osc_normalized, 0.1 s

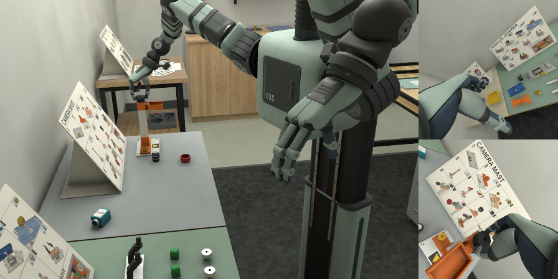R 274 -644 216, 0 0 -100, 98 -18 0, 19, tips 13 17 105, 13 60 106, 6 36 62, -8 34 56. L 396 396 442, 0 0 -100, -100 0 0, 81, tips 13 10 103, 18 -89 104, 3 -89 105, -11 -90 102. Base. Camera 750 774 710, -43 -80 -42, -87 49 -3

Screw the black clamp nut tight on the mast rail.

[0.000, 0.000, 0.000, 0.000, 0.000, 0.000, 0.94, 0.006, 0.041, -0.013, 0.006, -0.029, -0.013, 0.000, 0.000, -0.006, 0.000, 0.000, 0.000, 0.000, 0.000, 0.000, 0.000, 0.000, 0.000, -1.00, 0.000, 0.000, 0.000, 0.000, 0.000, 0.000, 0.000, 0.000, 0.000, 0.000, 0.000, 0.000, 0.000, 0.000, 0.000]
